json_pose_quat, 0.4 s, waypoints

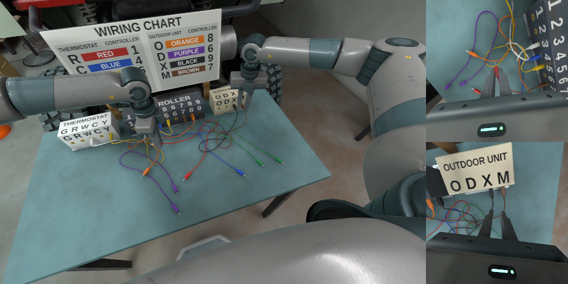R 624 -327 84, 1 0 -100, -30 -95 0, 22. L 553 47 86, 0 1 -100, 97 -25 0, 11. Base. Camera 125 -24 634, 55 -18 -82, -32 -95 0
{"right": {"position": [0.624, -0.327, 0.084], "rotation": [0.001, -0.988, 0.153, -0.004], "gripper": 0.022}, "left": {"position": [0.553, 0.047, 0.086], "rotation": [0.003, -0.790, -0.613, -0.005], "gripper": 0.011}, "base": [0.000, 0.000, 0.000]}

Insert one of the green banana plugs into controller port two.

{"right": {"position": [0.522, -0.353, 0.084], "rotation": [0.000, -0.825, 0.565, 0.000], "gripper": 0.025}, "left": {"position": [0.617, 0.113, 0.086], "rotation": [0.003, -0.978, -0.209, -0.012], "gripper": 0.000}, "base": [0.000, 0.000, 0.001]}
